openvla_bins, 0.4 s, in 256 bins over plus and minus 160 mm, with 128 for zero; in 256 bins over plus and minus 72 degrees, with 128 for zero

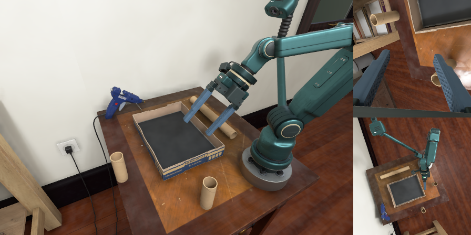R 60 18 489, -60 74 32, 79 47 39, 68. Camera 1108, 1 -80 -60

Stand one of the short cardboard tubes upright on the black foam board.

144 174 122 95 158 109 217
